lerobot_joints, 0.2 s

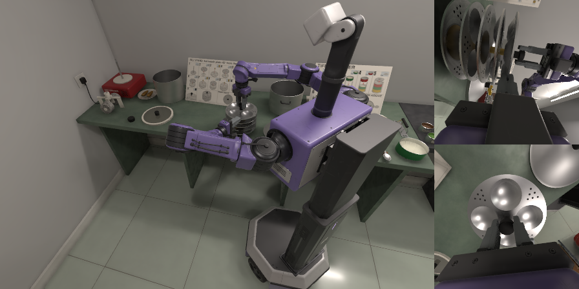R joints 91 18 96 80 49 120 102, 537 -29 174, 0 0 -100, -99 -17 0, 30. L joints 106 47 36 112 -127 51 91, 478 43 140, 27 -96 0, 0 0 100, 3. Torso joints 697. Base. Camera -289 617 871, 63 -36 -69, -54 -84 -6
{"right_j1.pos": 91.5, "right_j2.pos": 17.9, "right_j3.pos": 96.1, "right_j4.pos": 79.8, "right_j5.pos": 49.2, "right_j6.pos": 119.6, "right_j7.pos": 101.7, "right_grip.pos": 32, "left_j1.pos": 106.3, "left_j2.pos": 46.7, "left_j3.pos": 36.5, "left_j4.pos": 111.6, "left_j5.pos": -127.4, "left_j6.pos": 51.2, "left_j7.pos": 90.5, "left_grip.pos": 3, "t1.pos": 697.3, "forward.pos": 0.0, "left.pos": 0.0, "turn_left.pos": 0.0}

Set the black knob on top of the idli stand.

{"right_j1.pos": 88.3, "right_j2.pos": 17.5, "right_j3.pos": 100.3, "right_j4.pos": 79.8, "right_j5.pos": 43.6, "right_j6.pos": 123.2, "right_j7.pos": 130.4, "right_grip.pos": 0, "left_j1.pos": 106.3, "left_j2.pos": 46.7, "left_j3.pos": 36.5, "left_j4.pos": 111.6, "left_j5.pos": -127.6, "left_j6.pos": 51.4, "left_j7.pos": 90.6, "left_grip.pos": 0, "t1.pos": 696.9, "forward.pos": 0.0, "left.pos": 0.0, "turn_left.pos": 0.0}
